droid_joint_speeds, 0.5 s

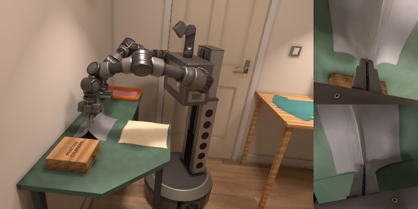R joints 111 -13 -124 61 -55 35 105, 606 63 67, 5 13 -99, 92 -40 0, 2. L joints 111 5 -140 56 -65 34 -154, 687 247 69, 8 15 -99, -92 40 -1, 2. Torso joints 598. Base. Camera 709 1288 642, -31 -86 -40, -95 31 7

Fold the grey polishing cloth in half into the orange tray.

[0.14, -0.01, 0.03, -0.06, -0.09, 0.15, -0.06, 0.99, 0.13, -0.04, -0.06, -0.06, -0.08, 0.16, -0.08, 0.98, 0.000, 0.000, 0.000, 0.000]
